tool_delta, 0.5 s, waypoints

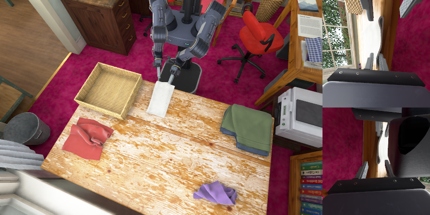R -61 1059 758, 2 38 -93, 1 -93 -38, 50. L 25 1056 692, -42 37 -83, 17 93 33, 15. Base. Camera 1837, -4 91 41, 100 4 0

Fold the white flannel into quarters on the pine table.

L500504500500501500485 B500500500
